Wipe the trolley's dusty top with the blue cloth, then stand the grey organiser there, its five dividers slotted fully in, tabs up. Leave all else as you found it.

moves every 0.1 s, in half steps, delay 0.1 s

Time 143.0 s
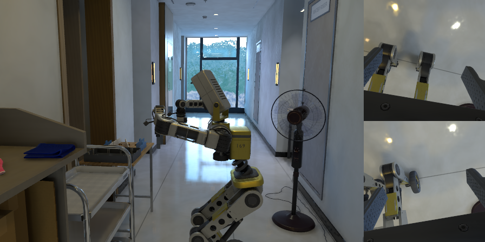C509 R499606764500600500507500600110e564556795 L468609690500600500507500600110e479565619

hold
R500494500 L500494500
R500480500e500482500 L500480500e500482500
R500464500e500464500 L500464500e500464500
R500454500e500454500 L500454500e500454500
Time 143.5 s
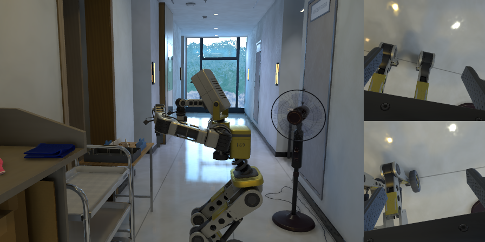C509 R499603764500600500507500600110e564555795 L468606690500600500507500600110e479564619

R500450500e501452498 L500450500e500454500
R500452500e501454498 L500450500e500454500
R500462500e500460500 L500462500e500458500
R500478500e498472503 L500478500e498470499
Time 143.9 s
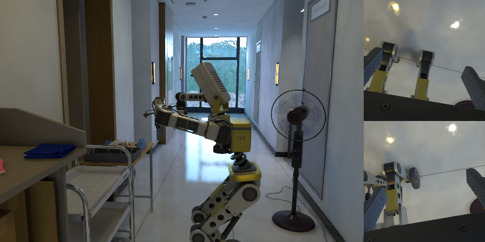C509 R499594764500600500507500600110e564544795 L468596690500600500507500600110e479553619

hold
hold
hold
hold
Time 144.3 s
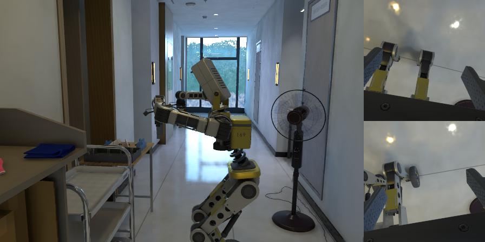C509 R499591764500600500507500600110e564541795 L468594690500600500507500600110e479550619

hold
L503500486503512504489
L507498467505526507500
L512496445507542513500
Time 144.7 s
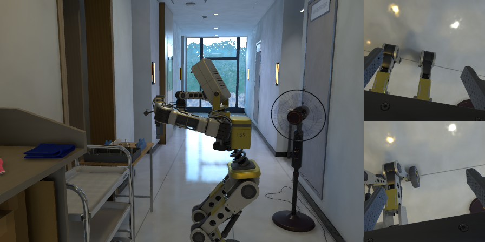C509 R499591764500600500507500600110e564541795 L468594688498600501513499599099e478550618

L518494427508558518500
L524494408512574523500
L529492395516586525500
L533492388520590522500e561542337
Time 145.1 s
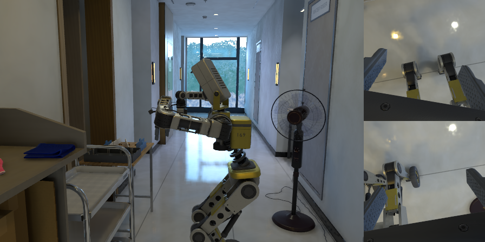C509 R499591764500600500507500600110e564541795 L472593674488599510549497587099e480552597

L535492389521590519500e586550338
L537492393524588514500e604564356
Re500500500 L537492397527586508500e609582383
L535492405527578506500e610566410
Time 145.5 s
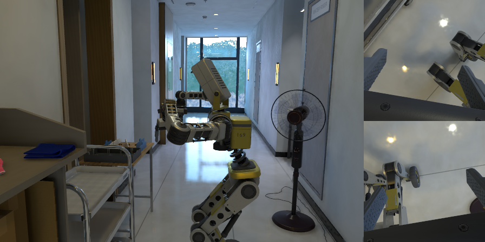C509 R499591764500600500507500600110e564541795 L479591650488593535593497537099e497564564

L532492415522568506500e598532436
L526494437517552503500
L517496457513536501500
L508496477506520501500
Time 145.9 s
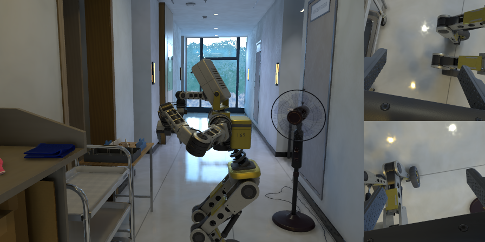C509 R499591764500600500507500600110e564541795 L486589631508585553599500485099e518572549

hold
hold
hold
hold
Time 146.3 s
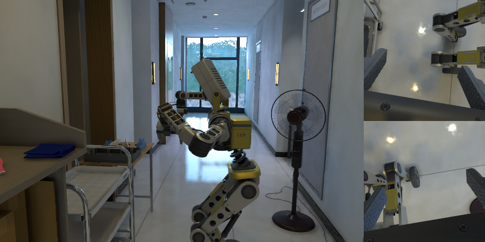C509 R499591764500600500507500600110e564541795 L487589629511584553598501479099e521572547

hold
R500498500499502502500
R497498501496502503500
R497498501494504503500
R495496502493506505500
R493496501490506506500
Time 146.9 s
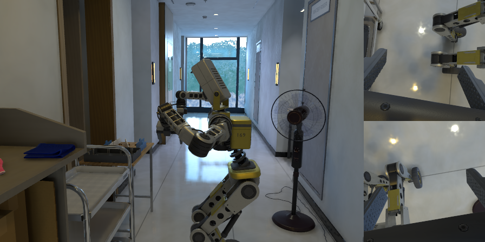C509 R498591764498600497509503600110e565543796 L487589629511584553598501479099e520572547

R491494500489506508500
R491494500487506507500e506532510
R489494496484506507500e500540512
R485492494483506509500e499542511
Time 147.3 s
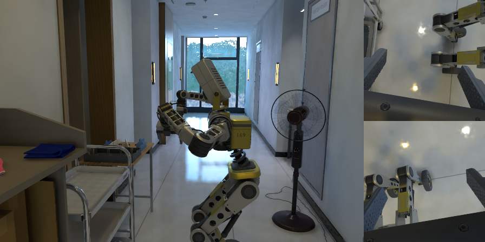C509 R497590764494599491512510599110e566548797 L487589629511584553598501479099e520572547

R482490492483506509500e494542510
R479490488482506508500e490544510
R477488485479504509500e483548509
R475486479479500509500e475548507
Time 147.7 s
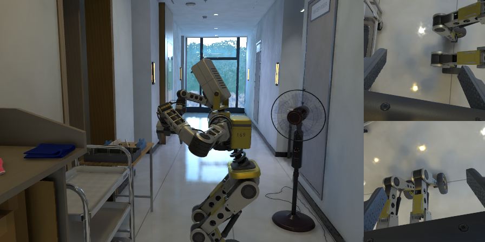C509 R493587763486596477516525595110e564557800 L487589629511584553598501479099e520572547

R472482473479498509500
R469478469481496510500e460544503
R467474465481494510500
R468470459483492509500e437538497
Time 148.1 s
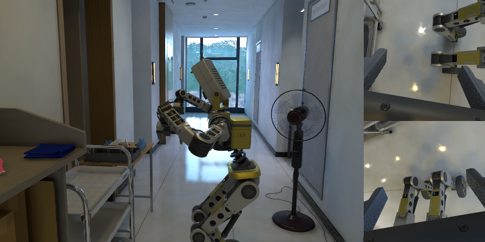C509 R487584757480590462513541590110e557568801 L487589629511584553598501479099e520572547

R466466454484490507500e449504497
R468456450489488508500e442492493
R470452444491486509500e433494488
R473452441493486508500e431488484
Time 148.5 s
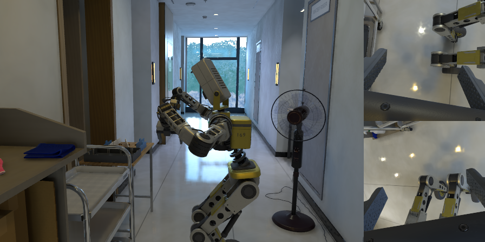C509 R480576748478585451504551586110e545572800 L487589629511584553598501479099e520572547

R477448439498484508500e433478481
R481446439502484508500e433468476 Le505492496
R485444437505486507500e438456472
R491444438508488507500e445452471
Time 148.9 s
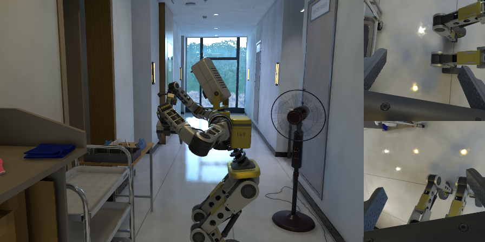C509 R475567736480583447492552585110e530568795 L487589629511584553598501479099e521571547

R496442438511488509500e450442467 Le495506502
R501444441513488510500e460438466
R504448443516490509500e466434463
R507450447517494510500e474428460
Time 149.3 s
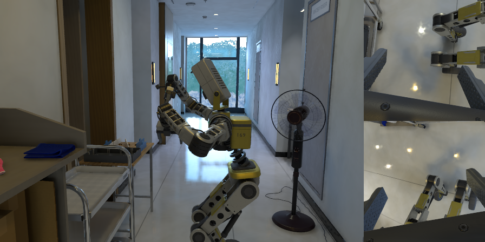C509 R474553722480586453480544588110e519556788 L487589629511584553598500479099e520572547

R510452450519496511500e483428461
R511456456519498511500e490430460
R512460458519500511500e497432460
R512464463519502511500e504436461
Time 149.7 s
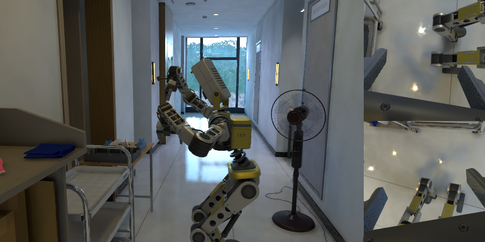C509 R476543711475590464475529592110e514540780 L487589629511584553598501479099e520572547

R514466467517502510500e509440464
R513470473517504510500e512446466
R513472477515504511500e515452469
R512476479513504510500e516458472
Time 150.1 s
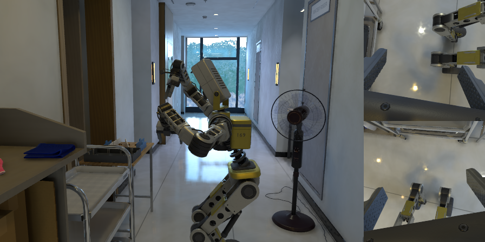C509 R478536704469592476474516595110e516527771 L487589629511584553598501479099e520572547

R510480483511504509500e515462474
R508484486509504508500e514470478
R508486491508504507500e513476482
R507490492507504504500e509482484
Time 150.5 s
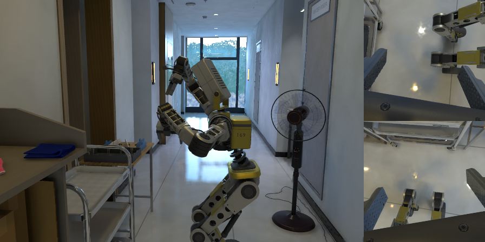C509 R481531700461591487477504597110e519519766 L487589629511584553598501479099e520572547

R503492495505502503500e506488490
hold
hold
hold
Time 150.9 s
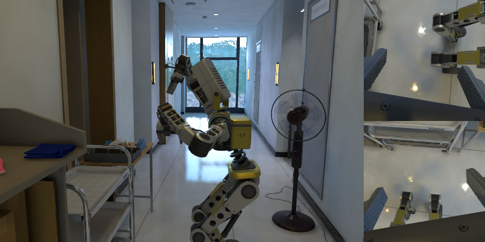C509 R481529699459591491479500598110e520516763 L487589629511584553598501479099e520572547

hold
B500500501
B500500507
B500500517
R501500498 B500500528
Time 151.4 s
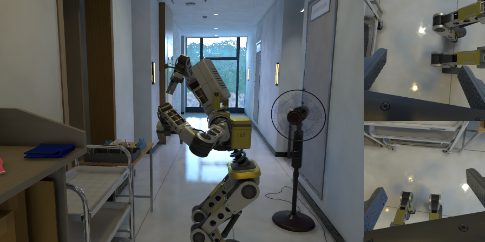C509 R481529698459591491477500597110e520517763 L488589628510584553598501481099e521572547

L499500497 B500500537
B500500546
B500500554
R499500497 B500500562
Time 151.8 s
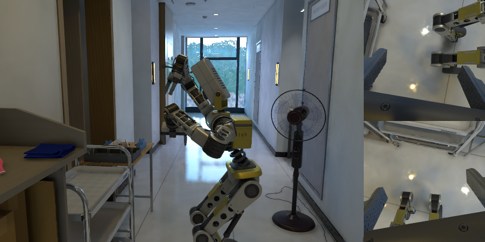C509 R478529687460591486466500594110e510517758 L493589619504584554600501493099e535572543

B500500568
B500500573
B500500577
L503500499 B500500580
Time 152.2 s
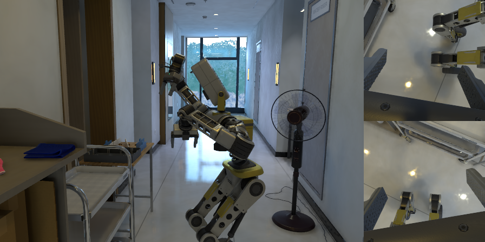C509 R477530668464591478447500585110e494516745 L505589605492584554599501513099e560572539

B500500582
L500500500 B500500582
B500500580
B500500577
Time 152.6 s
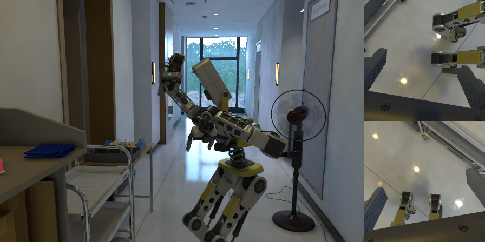C509 R480530646471591470428500570110e478516725 L523589592479584550593501537099e593572541

B500500573
B500500569
B500500563
B500500555
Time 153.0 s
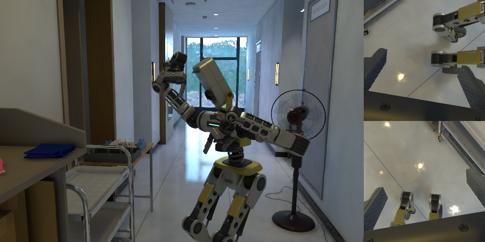C509 R487530628478591464415500553110e468516704 L541589584469584545583501556099e620572550

B500500547
R499500502 B500500538
B500500529
L497500501 B500500519
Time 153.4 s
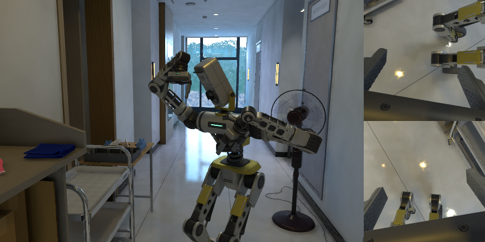C509 R493530618483591462409500541110e464516689 L552589581463584540575501566099e637572559

B500500509
R499500502 B504500502
B513500500
B524500500
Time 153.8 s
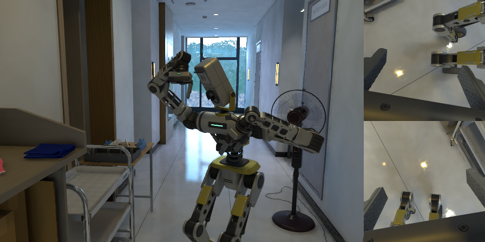C509 R494529616483591461408500539110e463517685 L554589581462584539573501568099e640572561

B534500500
B543500500
B551500500
B558500500
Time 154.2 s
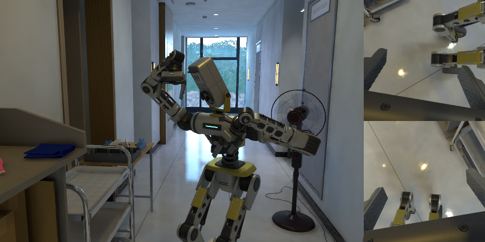C509 R486529606483591461408500539110e455517675 L546589571462584539573501568099e632572551

B563500500
B567500500
B568500500
B568500501
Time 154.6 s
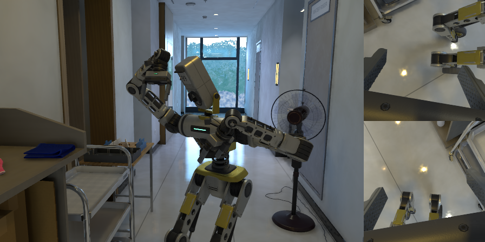C509 R467529583483591461408500539110e438517655 L526589547462584539573501568099e615572530

R500500500 B566500501
B563500500
B558500500
B551500500
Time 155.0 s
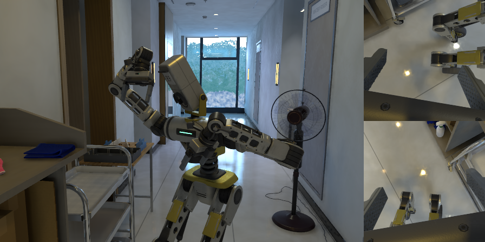C509 R449530560484591461408500539110e420517632 L509589525463584539573500568099e597572508

B542500500
B533500500
B524500500
B514500500
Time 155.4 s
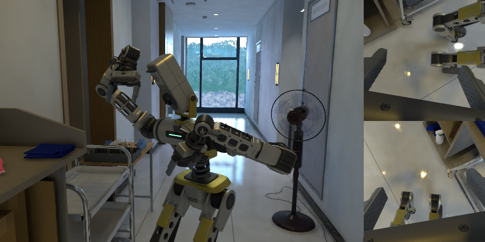C509 R438530547484591461408500539110e408517617 L498589512463584540573500568099e585572493

B505500497
B503500487
B507500472
B513500457
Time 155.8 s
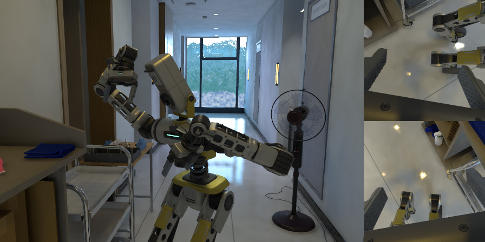C509 R435529547482591462409500541110e406517616 L494589510463584540575501566099e581572489

R496502500 L496500500 B517499445
L497500501 B520499436
B522499429
R500500500500502500500 B522499427
